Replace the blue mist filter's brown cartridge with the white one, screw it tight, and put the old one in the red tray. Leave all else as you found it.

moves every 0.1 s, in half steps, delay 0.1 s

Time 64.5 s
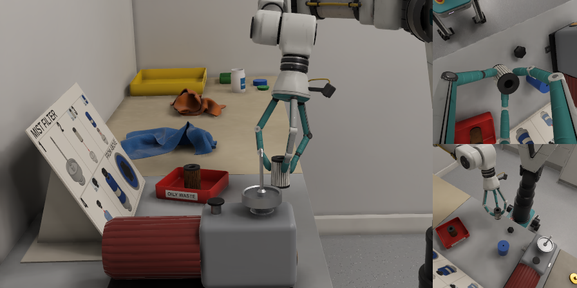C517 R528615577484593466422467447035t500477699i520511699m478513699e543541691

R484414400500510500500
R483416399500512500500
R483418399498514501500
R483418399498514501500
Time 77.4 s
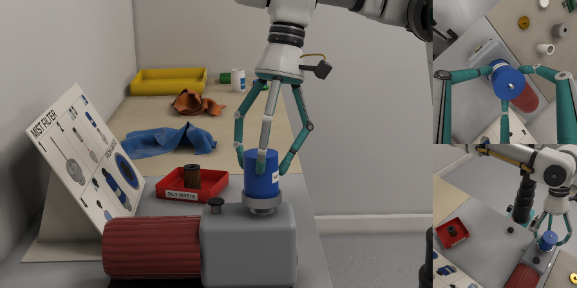C517 R515591509480595474408473471057t500468699i529518699m467519699e522520616

R502496499t500497500i502501500m498501500
R504490498t500491500i508504500m493504500
R504480498t500490501i509504500m493504500
R503460497t500492501m496502500
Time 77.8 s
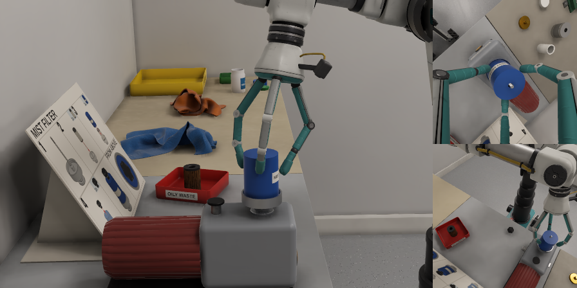C517 R515591509480595475408473470069t500461699i534521699m463522699e522520616

R502438499
R502414506
R508408518
R517436554500502500500
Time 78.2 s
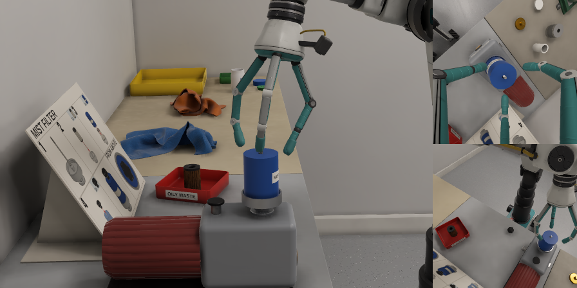C517 R515580509480595475408473471077t500455700i539523699m461523699e523516616

R525480589499504498500
R528524610501504497500
R528550612506502493500
R527570604513500490500e496532578
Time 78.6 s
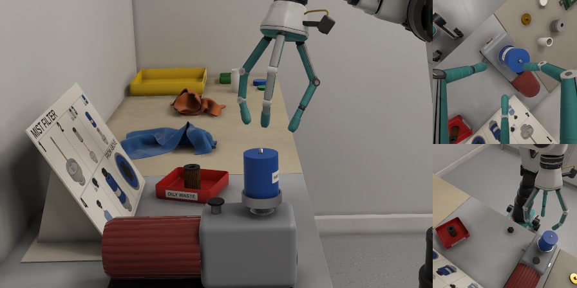C517 R518577525480595475408473472077t500455700i539523699m461523699e523513629

R527580593517496488500e497532564
R523590584520494487500
R522598577522492486500
R518604568522492486500
